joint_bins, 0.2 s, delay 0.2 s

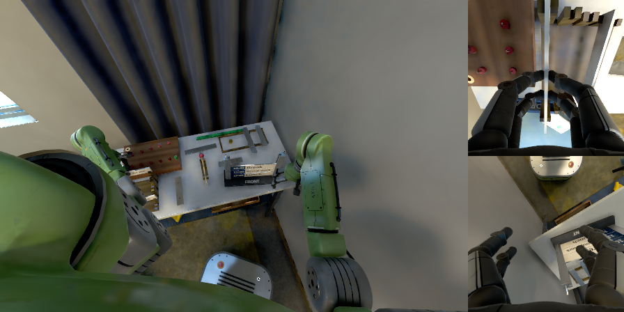R joints -16 -30 84 52 129 135 55, 444 -92 232, 0 0 -100, 0 100 0, 104, tips 18 -60 147, 18 60 146, -18 60 146, -18 -60 146. L joints 60 10 44 37 36 -110 7, 330 626 127, 0 0 -100, -85 -52 0, 0, tips 19 8 146, 18 -8 146, -18 -8 146, -18 8 146. Torso joints 840. Base. Camera 99 24 894, 52 17 -84, 31 -95 0

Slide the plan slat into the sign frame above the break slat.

128 128 128 128 128 128 128 211 128 128 128 128 128 128 128 128 128 128 128 128 128 120 152 129 142 102 142 0 128 128 128 128 128 128 128 128 128 128 128 128 128 128 128 128
